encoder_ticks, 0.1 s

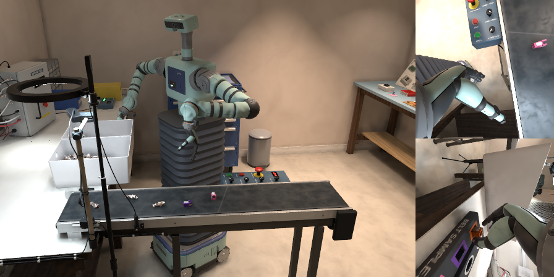R joints -5 81 -44 121 -21 -24 43, 336 -358 943, 59 -32 -74, 48 88 0, 20, tips 13 17 104, 12 62 105, 5 37 62. L joints -14 75 16 120 111 -115 -114, 318 486 1094, 67 12 -73, 73 4 68, 81, tips 13 10 103, 18 -89 104, 3 -89 105. Torso joints 404. Base. Camera 1045 1649 1754, -54 -74 -39, -81 59 1
1991,2972,1548,3425,1812,1775,2532,20,13,17,104,12,62,105,5,37,62,1886,2905,2224,3418,3308,738,746,81,13,10,103,18,-89,104,3,-89,105,404,0,0,2048

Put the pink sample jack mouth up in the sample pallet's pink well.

1974,2997,1566,3457,1816,1765,2542,20,13,16,104,12,62,105,5,37,62,1886,2905,2225,3418,3308,738,745,81,13,10,103,18,-89,104,3,-89,105,404,0,0,2048
